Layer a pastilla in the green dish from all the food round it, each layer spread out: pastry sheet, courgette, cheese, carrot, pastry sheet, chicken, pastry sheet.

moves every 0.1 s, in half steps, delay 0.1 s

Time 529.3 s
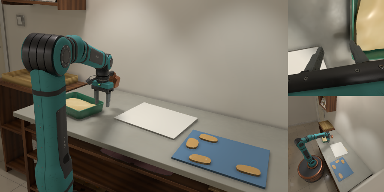C520 R452634576500600500414500551063

R619498430499492498500
R619498430499492498500
R617498431499494498500
R617498431499494498500
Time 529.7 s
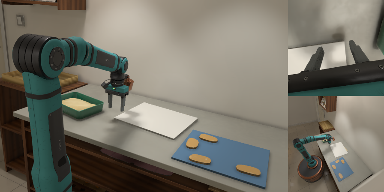C520 R472634564499600500412500547063

R619498430499494498500
R619498430499492498500
R619496430499492498500
R619496430501492497500
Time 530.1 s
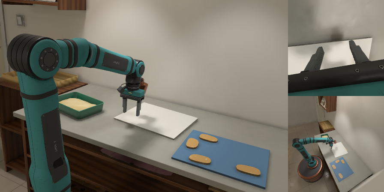C520 R492634552499600500410499544063

R619496430501494497500
R619498430499494498500
R619498430499494498500
R619498430499492498500
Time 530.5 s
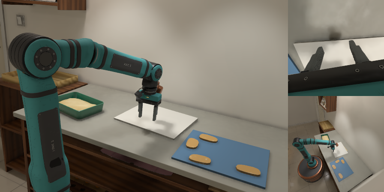C520 R512634541499600501408499540063

R619498430499492498500
R619498430499492498500
R619498430
R619496430499494498500
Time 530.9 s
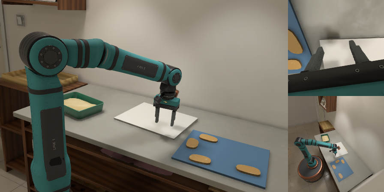C520 R532634529499600501407499536063

R619496430499492498500
R616498432496492497500
R603498438496492497500
R584498449499494498500
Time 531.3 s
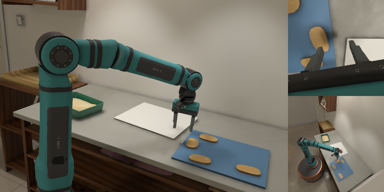C520 R551634517499600501405499532063

R553498467499496498500
hold
hold
hold
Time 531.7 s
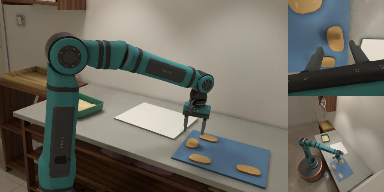C520 R560634512500600500405500530063

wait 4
R497496499
hold
hold
R499532503500504500503
R501564506500508500500
R501578506
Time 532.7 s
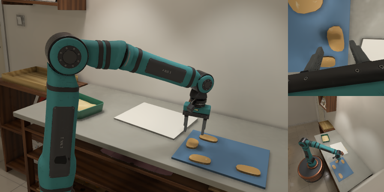C520 R560636512500600500405500531066

R500566504
R498544501
R497526499
hold
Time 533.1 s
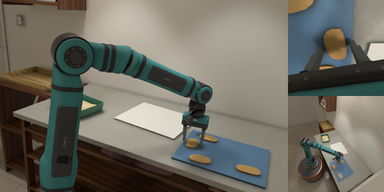C520 R561647513500600500406500533066

R497502499
hold
R498498501500500500479
hold
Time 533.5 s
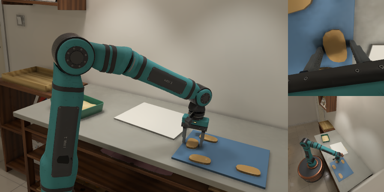C520 R561648513500600500406500533066

hold
hold
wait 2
R496468500
R490438503
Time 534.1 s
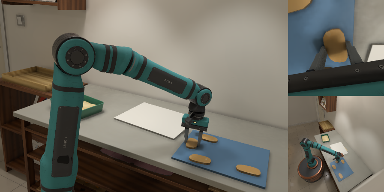C520 R561648513500600500406500533047

R470408512502492499500
R445400525500482500500
R415416540500476500500
R392444551500474500500
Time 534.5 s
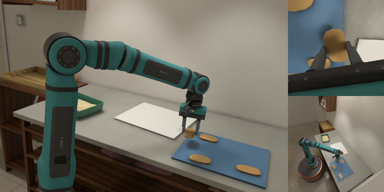C520 R555634516500600500404500528047

R377472559500474500500
R371488564501474502500
R369496565501474502500
R369498565501474502500
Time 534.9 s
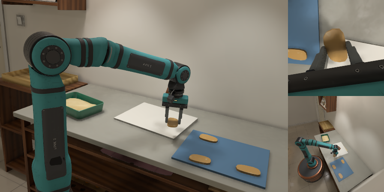C520 R535629526500600500401501513047

R368500563501472502500
R368500563501472502500
R369500565503474501500
R369498565503474501500
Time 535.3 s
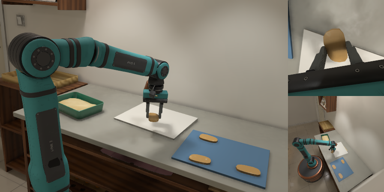C520 R514629537500600499400500496047

R369498565501474502500
R368498563501474502500
R369500565501474502500
R371500564501474502500
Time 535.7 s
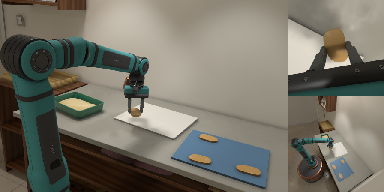C520 R492629548501600500402501481047

R371498564501472502500
R371498564501472502500
R369498565501474502500
R369500565501474502500
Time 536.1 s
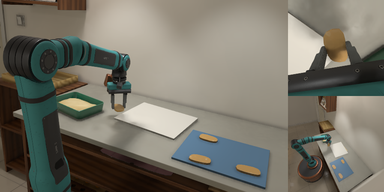C520 R468629561501600500407501464047

R369500565501474502500
R369500565502474504500
R369498565502474504500
R369498565501474502500
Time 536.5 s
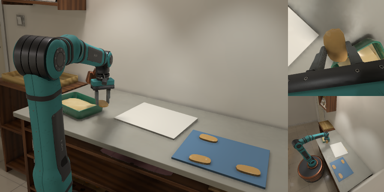C520 R448629571501600500412501452047

R369498565501472502500
R369498565501472502500
R371498564501474502500
R371498564501474502500
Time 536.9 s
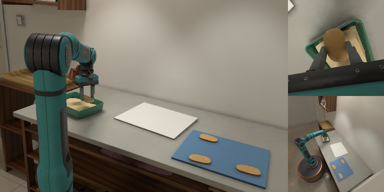C520 R424629584501600500423501437047

R371500564501474502500
R373498563501474502500
R387498556501474502500
R407498546501474502500
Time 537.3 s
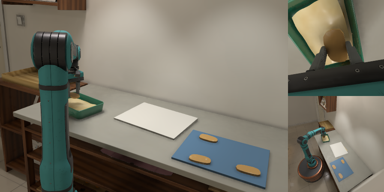C520 R403629594501600500433501426047

R441498529501482502500
hold
hold
hold
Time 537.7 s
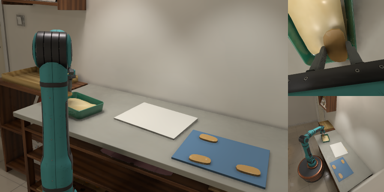C520 R395629598501600500439501421047

hold
hold
hold
R504498498
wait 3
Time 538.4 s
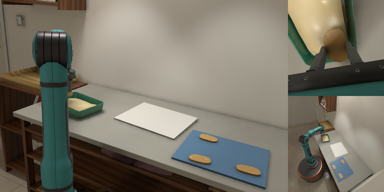C520 R396629599500600500439500421047

R501528497500498500500
R500558496
R500572496
R501560497
R501540497
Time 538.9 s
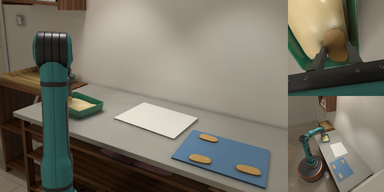C520 R396638598500600500440500420047

R501524497500500500510
hold
hold
hold
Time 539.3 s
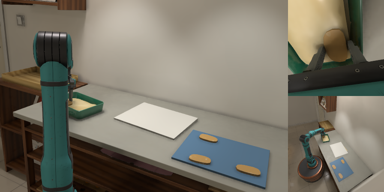C520 R396643598500600500440500420057

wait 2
R513474494
R530452488
R565444474
R597456461501498502503
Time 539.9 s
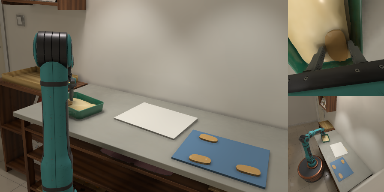C520 R398638597500600500440500420057

R620474454
R628488452500498500500
R630496451
R632498450499498498500
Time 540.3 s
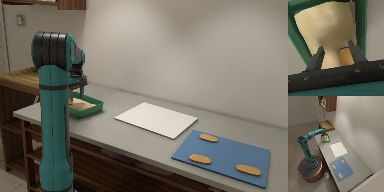C520 R418634590499600500441500419060

R633498448
R633498448499498498503
R633500450
R632500450501498497500
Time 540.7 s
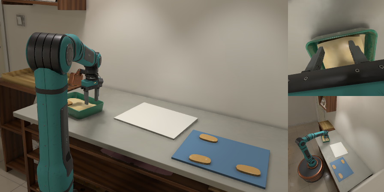C520 R440634582499600500442499419063

R632500450
R633498450499498498500
R633498450499498498500
R633498450499498498500
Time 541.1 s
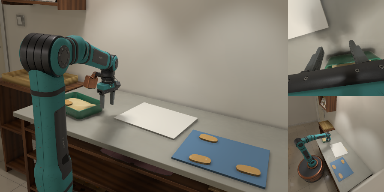C520 R459634574499600501442500418063

R631500449
R631500449499498498500
R632500450499498498500
R633498450499496498500
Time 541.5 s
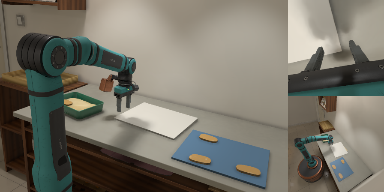C520 R482635566499600501443500418063

R633498450
R632498450
R632500450
R632500450499498498500
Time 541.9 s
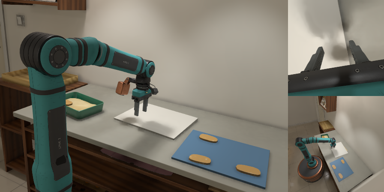C520 R504634557498600501445500417063

R632498450
R632498450
R632498450498498496500
R632500450
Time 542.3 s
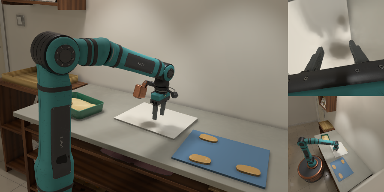C520 R526634549498600501445500416063

R632498450499498498500
R632498450499498498500
R632498450
R632500450499498498500
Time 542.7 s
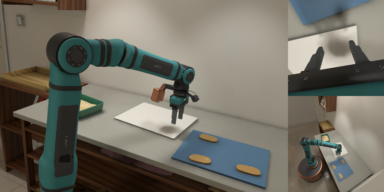C520 R551634539499600501447500415063

R632498450499498498500
R630498451
R615498457499498498500
R594498465
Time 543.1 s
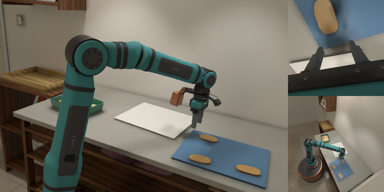C520 R573634531499600501447500415063

R558498478499498498500
R528498488
hold
hold
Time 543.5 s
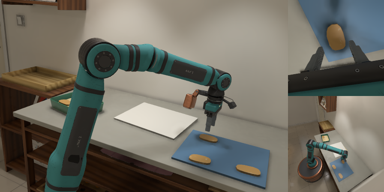C520 R583635527499600501448500414063

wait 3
R496496500
hold
R496496500
hold
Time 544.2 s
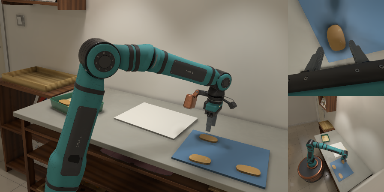C520 R583635527499600500448500414063

hold
R497528499499496498504
R497558499499492498500
R497574499
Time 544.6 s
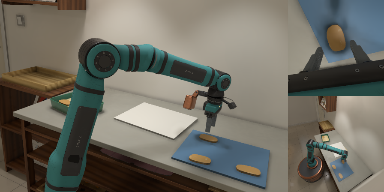C520 R583639527500600500450500413067

R497564499
R496540497
R496522497
R497508499
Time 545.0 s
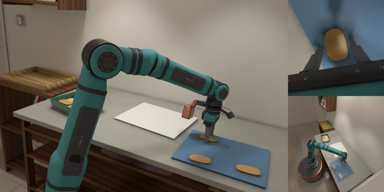C520 R583648527500600500451500413067

hold
hold
R497498499500500500479
hold
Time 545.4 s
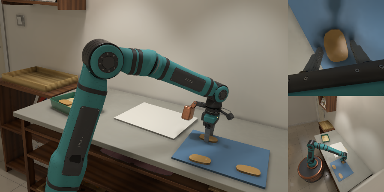C520 R583648527500600500451500413061

hold
R497498499499500498497
hold
hold
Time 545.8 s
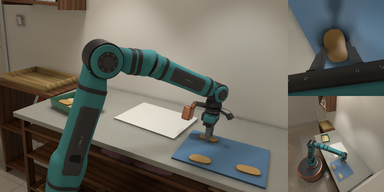C520 R583648527500600500451500413047

hold
R496468500
R490440503
R470408512
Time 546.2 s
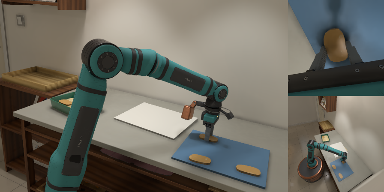C520 R582647527500600499451500413047

R447398524500502500500
R416416537
R392444549
R377472554501502502500
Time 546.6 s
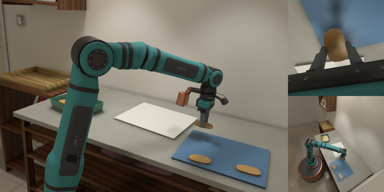C520 R573632532500600499451500413047

R372486557503504501500
R370494558
R368498559
R369498560500502500500
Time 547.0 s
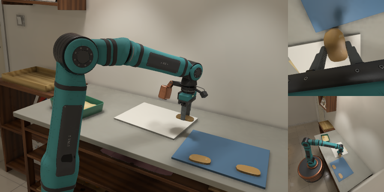C520 R549629543501600500449500414047

R369498560
R369498560501504502500
R368498559
R368498559
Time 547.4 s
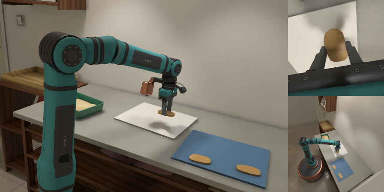C520 R527629554501600500447500415047

R368498559501502502500
R368498559
R369498560501504502500
R369498560
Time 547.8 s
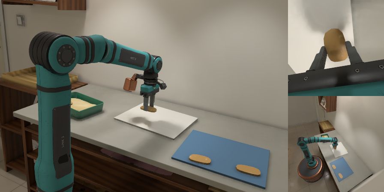C520 R508629563501600499447500415047

R369498560
R368498559501502502500
R368498559501504502500
R369498560
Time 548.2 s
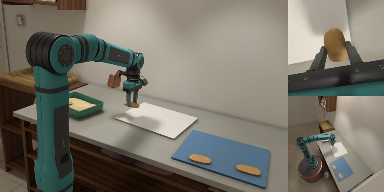C520 R484629575501600499445500417047

R369498560
R369498560501502502500
R369498560
R369498560503504501500
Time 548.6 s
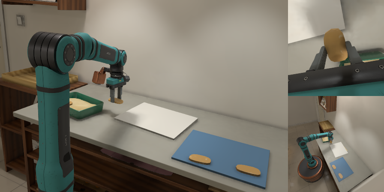C520 R465629584501600499444500417047

R369498560
R369498560
R371498559501502502500
R371498559
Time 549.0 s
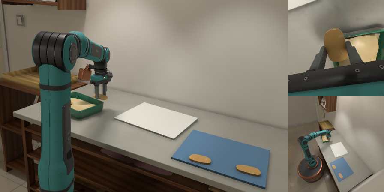C520 R440629596501600500442501418047

R371498559501504502500
R369498560
R373496559502504504500
R385498552
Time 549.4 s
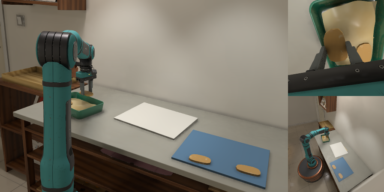C520 R421629605501600500441501419047

R407498542501502502500
R442498527501502502500
R471498514
hold
